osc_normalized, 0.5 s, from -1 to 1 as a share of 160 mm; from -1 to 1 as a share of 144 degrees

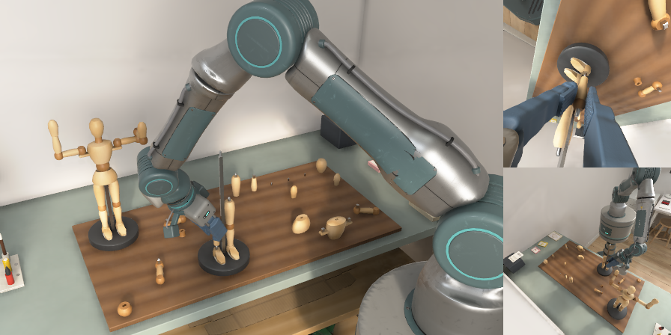R 480 324 105, 31 -44 -84, 84 55 3, 18. Camera -488 466 844, 83 -20 -51, -23 -97 0

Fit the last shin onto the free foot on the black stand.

[0.000, -0.001, -0.032, 0.000, 0.000, 0.000, 0.71]
